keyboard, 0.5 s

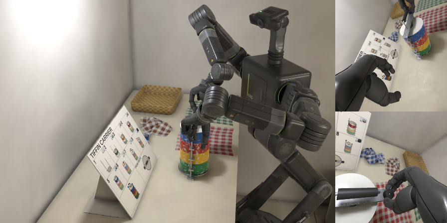R 134 691 1434, 0 100 0, -72 0 69, 18, tips 15 29 124, 24 61 125, 6 63 125, -10 43 56, -22 42 51. L 102 631 1051, 0 100 0, 48 0 -88, 45, tips 15 -17 124, 24 -76 126, 6 -77 125, -10 -40 66, -22 -39 60. Base. Camera 954, 0 44 90, 100 0 0

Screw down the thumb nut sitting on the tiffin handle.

R> d1 e24 x14
